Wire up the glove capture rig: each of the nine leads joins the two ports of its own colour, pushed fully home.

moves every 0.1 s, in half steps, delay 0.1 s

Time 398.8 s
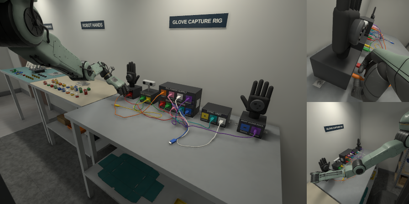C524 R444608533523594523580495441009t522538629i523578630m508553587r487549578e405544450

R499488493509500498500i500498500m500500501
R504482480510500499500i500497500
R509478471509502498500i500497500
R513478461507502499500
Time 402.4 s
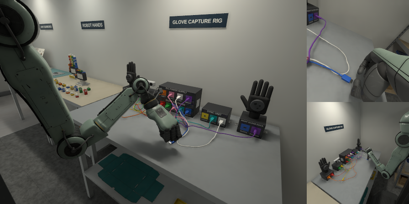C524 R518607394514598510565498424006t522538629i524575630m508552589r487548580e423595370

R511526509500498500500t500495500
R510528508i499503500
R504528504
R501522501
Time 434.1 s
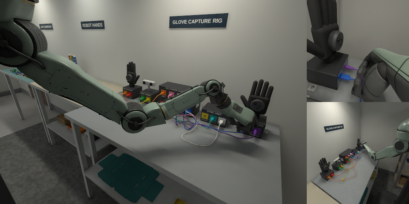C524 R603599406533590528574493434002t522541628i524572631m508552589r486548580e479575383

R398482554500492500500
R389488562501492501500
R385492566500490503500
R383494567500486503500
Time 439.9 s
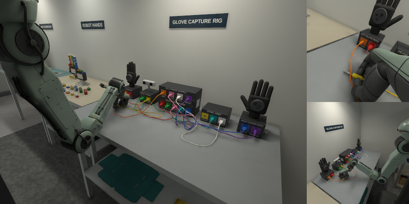C524 R438617495469594514537499593001t522540628i525568630m508552589r486549579e419604387

Rt501513495i502488494m500500496r500500497
Rm500500496r500500497
Rt501510496i502490495m500500496r500500497
Rt501507497i501493497m500500496r500501497
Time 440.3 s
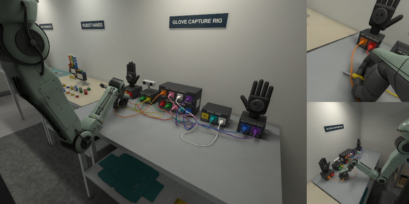C524 R438617495469594514537498593000t522541628i525567630m508552583r486549574e419604387

Rt501506497m500500496r500501497
R506500497t502509496i502491495r500501497
R514498495t502512495i502489494m500501497r500501497
R528498489t501511495r500501497
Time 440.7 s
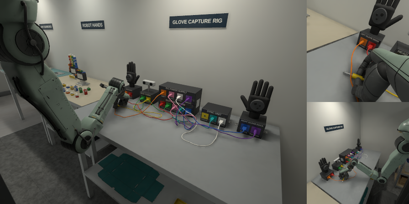C524 R439617495469594514537499593000t522541628i525567630m508552578r486550571e419604387

R538494485t501509496i502491496m500501498
R542486484r500502498
R540476485
R532462488
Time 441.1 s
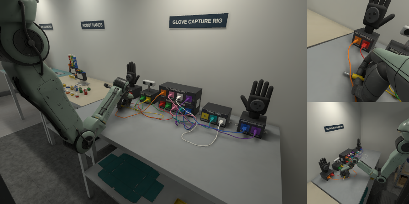C524 R446615492469594514537498593000t522541628i525567631m508554576r486551568e422604387

R523452490
R516456494
R509470498
R504486499
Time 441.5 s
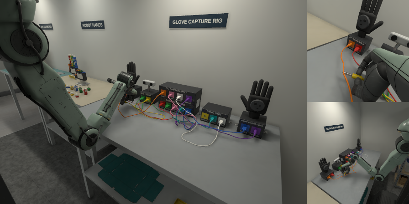C524 R452606489469594514537498593000t522541628i526567631m508554576r486552567e426602390

R501496499
hold
hold
hold
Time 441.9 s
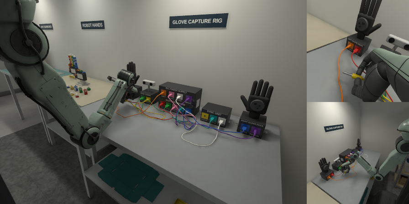C524 R452604489469594514537498593000t522541628i526567631m508554576r486552567e426601391

R503490489500508500500
R506476473500518500500
R513456451500530500500
R521440433499540501500t502512495i502488494
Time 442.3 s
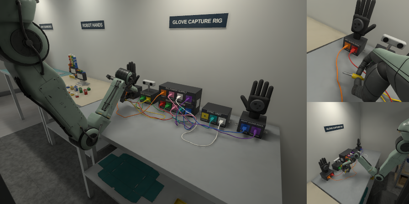C524 R454601485470594517546498589000t522541628i526567631m508554576r486552567e426602390

R534434418499550501500t502514494i502487493
R549436408500558500500t502516492i501485491
R569446403501560499500t503518490i500484490
R583456404501560499500t505520489i499483489
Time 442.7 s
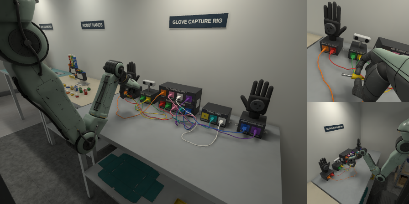C524 R463587467479593529577498564000t520541629i529566631m508554576r486552567e425603386

R593466406501558499500t505521488i501482488
R598472409503556497500
R599478416503554497500
R600482423500554497500
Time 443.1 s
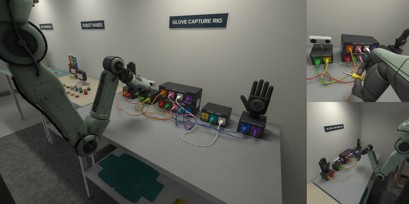C524 R484579447494592538597495526000t521541628i525566631m508554576r486552567e428603383

R601490433499550499500
R601498442497546500500
R602502449494542500500
R600504453494540500500
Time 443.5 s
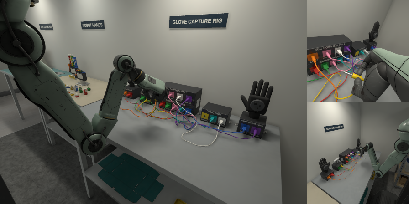C524 R507578433508592537599496490000t521541628i525566631m508554576r486552567e435602383

R590506460496536501500
R575506467496530501500
R554504476496522501500
R535502485497514500500
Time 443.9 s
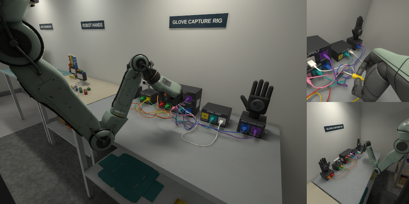C524 R525579424514594532594497466000t522541628i525566631m508554576r486552567e444598385

R517500492t504519490i504483489
R506500497499502499500t503515493i503487492m500501499
Rt502510495i502490494m500501498r500500499
Ri502491495m500501499
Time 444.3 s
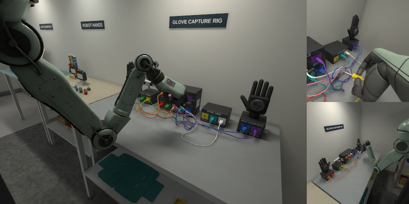C524 R528579423516594531592497462000t522541629i525566631m508554575r486552567e447597386

hold
R501500501m500500501r500500501
R513502502500504500500
R527504503499508499500
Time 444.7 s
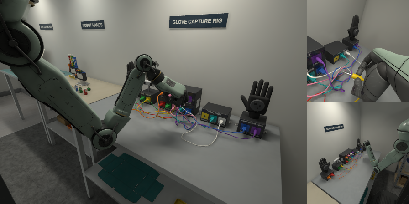C524 R529579423516594530592497462000t522541629i525566631m508555575r486552566e446597386

R545508505499512499500
R563514508499516496500
R580518509499520496500t502511495i502490494
R589522512499522496500t502513494i502488493
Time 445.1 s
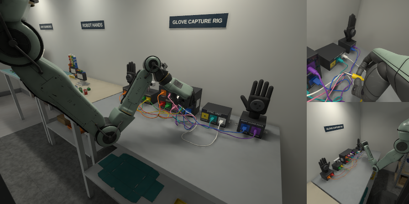C524 R541582424521594528588495452000t522541629i525566631m508555575r486552567e450595388

R584526516497522494500t502515493i502486492
R574532520496520493500t502517491i502485490
R557538524497518494500t503519490i503483489
R541544528497514494500t503521489i503481488
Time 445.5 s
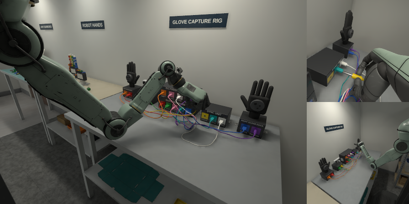C524 R558588428527594522579491439000t522541629i526566631m508555575r486552567e457590392

R527548524497508494500
R516550518499504496500
R507550510i504481487
R501548504500502500500
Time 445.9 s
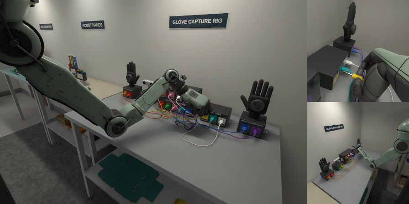C524 R564599432530593519575489435000t521542629i525566631m508555575r486552567e458588395

R501542501t503519490i504482489
R501532501t503515492i503485491m500500499r500500499
R500524500t502511495i502489494
R500516500t502510495
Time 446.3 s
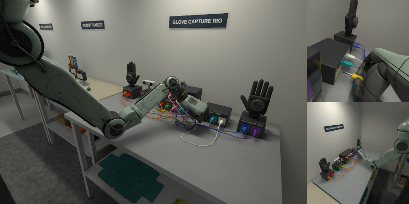C524 R564607433530593518575489434000t522542629i525566631m508555575r486552567e456590394

hold
Rm500500501r500500501
hold
hold
R504502504499500496500
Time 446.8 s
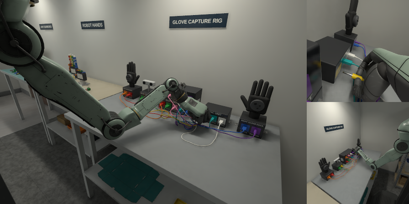C524 R564609433530593519575489434000t522541629i525566631m508555575r486552567e455590394

R509502510496500493500
R512502513495500494500
R513502515496500496500
R511500512
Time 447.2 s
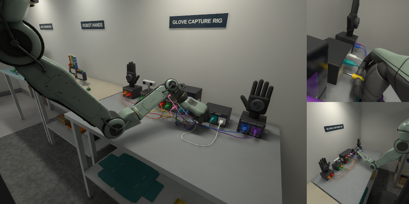C524 R566609434534593516574485435000t522541629i525566631m508555575r486552567e455590395

R507500507
hold
hold
R500500500
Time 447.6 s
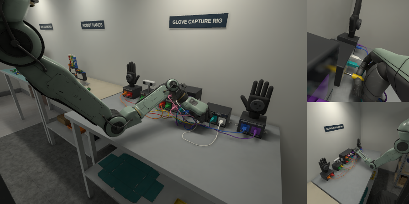C524 R568609436535592516574483435000t522541629i525566631m508555575r486552567e456589396

hold
R501500501t502512495i502488494m500499500
R501500504t502513494i502487493
R504500507
R508500512t502514494
R512500516
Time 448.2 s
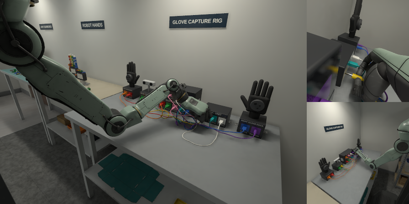C524 R568609437535592516574483435000t522541629i525566631m508554575r486552567e457588397

R513500521500502500500t503516492i503485491
R513502521500504500500t504519491i504483489
R512502519500506500500t504521489i504480487
R512502522501506499500t505523487i504478485
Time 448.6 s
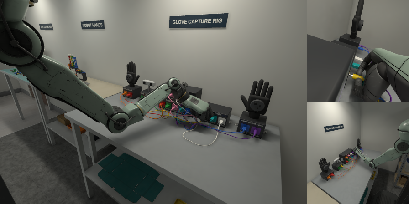C524 R570609439535593515573483433000t520542628i525566631m508554575r486552567e459586399

R512502522500506500500t506525485i505476483
R510502520500508500500t506526484i505475482
R509502519500506500500i505475482
R509502519500504500500t507526485
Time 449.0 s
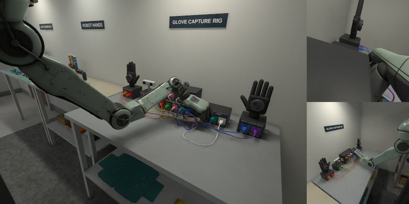C524 R572609442536592513569483429000t519542628i525566631m508554575r486552567e461583402

hold
hold
R508504515t506520489i504480487
R505504512t502507497i501493496
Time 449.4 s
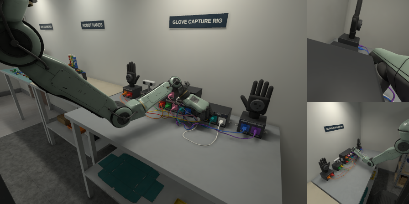C524 R572609442536592512567483428000t518542628i525567631m508554575r486552567e462582403

R504504507t500499500i500499500
R501504504i500501500
R499504501t501498500
R497504500
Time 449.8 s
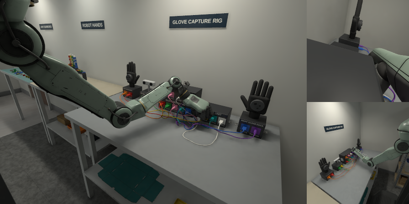C524 R572609442537592513567483428001t517541628i524569632m508554575r486552567e461582403

Rt500496500i500502500
Rt501494500i499508499m500499504r500498503
Rt503495501i499509499m500499507r500499506
R499502499t503498501i499508499m500500507r500499506
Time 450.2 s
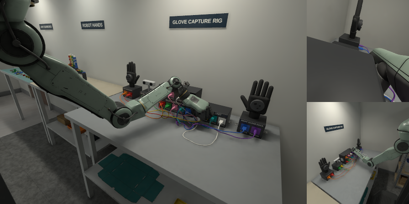C524 R571609442536592513568483428008t518536628i524573631m508553577r486551569e461582403

R500500497t503501501i499506500m500500507r500499507
R500494494m500500507r500499506
R498488491r500498505
R491476487503498503500i500499500m500500504
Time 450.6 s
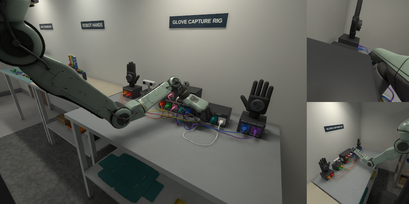C524 R571608442536592512567483428011t522536629i523579630m508553587r486550577e461583403

R485464481504494504500i500496500r500499502
R479456471505488506500
R474452459508486509500
R474458456508484512500
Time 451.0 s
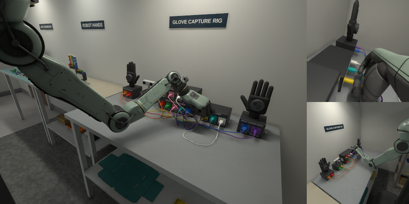C524 R567600436532593518572488432009t522536629i523576630m508553590r486549580e460585399

R477466459507484510500
R480476469504488507500
R487486479503492506500
R493494490501496501500
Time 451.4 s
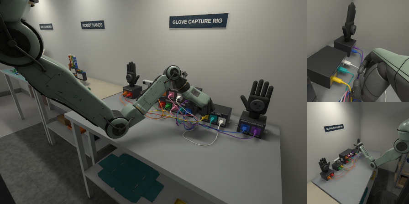C524 R562593429524594525580496440009t522537629i524576630m508553590r486549580e459588393

R499498499500498500500
R501500501
hold
hold
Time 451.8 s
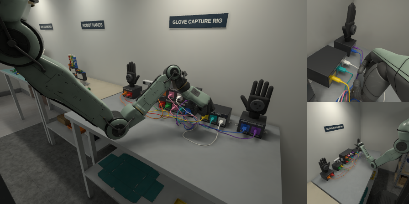C524 R562593428523594525581496441009t522537629i524576630m508553590r486549580e459589392

hold
R487492501501500501500
R470482503501498501500
R449468506501496501500
R429456508501494501500
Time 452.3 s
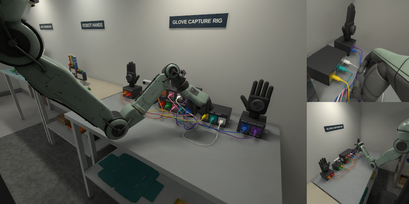C524 R559591428522594526581497441009t522537629i524576630m508553590r486549580e458589392

R413452517503494503500
R401454530503494503500
R396460545503494500500
R395468557504496496500
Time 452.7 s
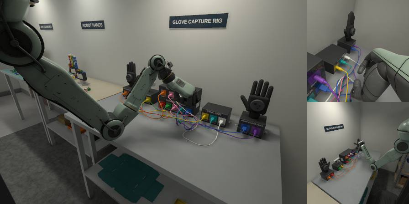C524 R540581432521593529583499445009t522537629i524576630m508553590r486549580e453591394

R400478565506496495500
R407486573507498493500
R417494578509498495500
R428500578510498496500
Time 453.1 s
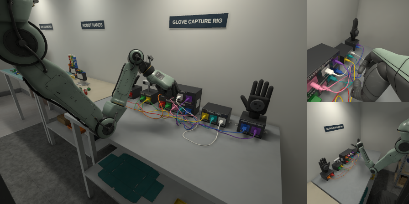C524 R518575446525591534584497446009t522537629i524576630m508553590r486549580e442594400

R445504571507498496500
R461506559506498497500
R475506544501500501500
R486504529498500504500
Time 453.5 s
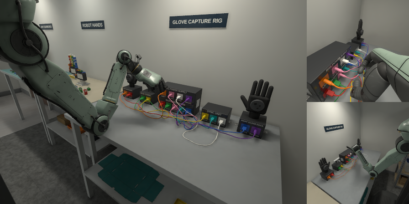C524 R506576462528588539585497447009t522537629i524576630m508553590r486549580e434594405

R494502514
hold
hold
hold
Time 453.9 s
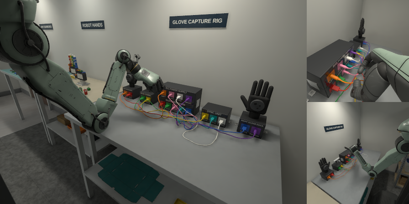C524 R504576466526589538585498447009t522537629i524576630m508553590r486549580e433593407

R493504490499492501500t500497499i499503500
R484510476497482503500t500494499i499506500
R474518459496472504500t500491500i499509500
R462524443493460507500t500489501i499511500
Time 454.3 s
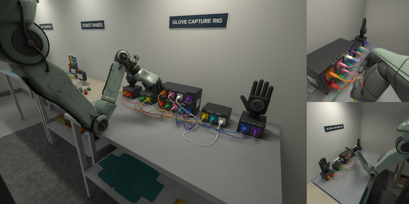C524 R502578463523589538588498453013t522534628i523579630m508553590r486549580e433595404

R451530428491448508500t500490502i499509502
R446534419488442508500
R449532425490446507500
R457526437491454505500
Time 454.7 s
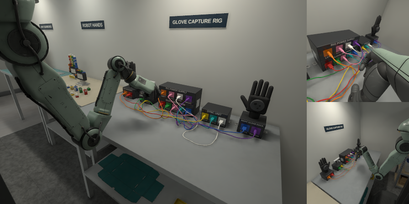C524 R491584448504593537599501488030t522522630i522590632m508553590r486549580e428602387

R468520456493466504500
R480514472494480503500
R491508487496490501500t499500500
hold
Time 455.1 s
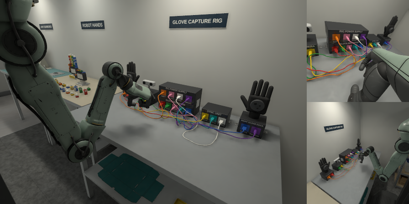C524 R483589437493595532599503515031t522521630i522590632m508553590r486549580e423606376

hold
hold
Rt498497506i498504505
Rt497493512i497507511
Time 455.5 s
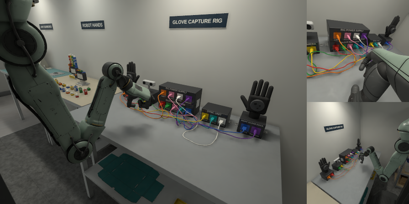C524 R483589437492595531599503516031t521522630i522591632m508553590r486549580e423606376

Rt499491515i498510516
Rt502490512i499509512
Rt502491507i501507506
Rt502489503i501509502
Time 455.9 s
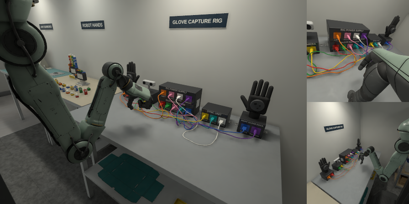C524 R483589437492595531599503516049t520510647i519603649m508553590r486549580e423606376

Rt501490501i500511500
Rt501488500i500512500
Rt498488499i500511499
Rt498488498i500510498
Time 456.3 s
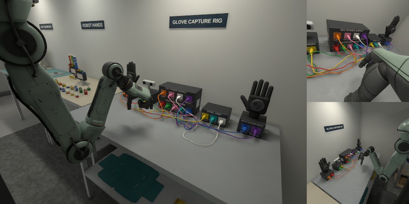C524 R483589437492595531599503516069t522497649i519617650m508553590r486549580e423606376

Rt498492499
hold
Ri500501500
hold
hold
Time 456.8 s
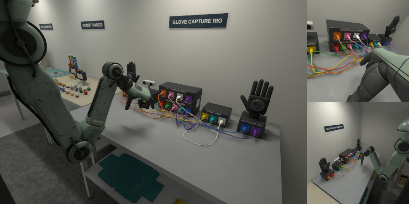C524 R483589437492595531599503516083t519487647i519625648m508553590r486549580e423606376

hold
hold
hold
hold
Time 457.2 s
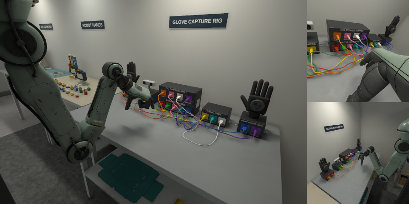C524 R483589437492595531599503516083t519487647i519625648m508553590r486549580e423606376

hold
hold
hold
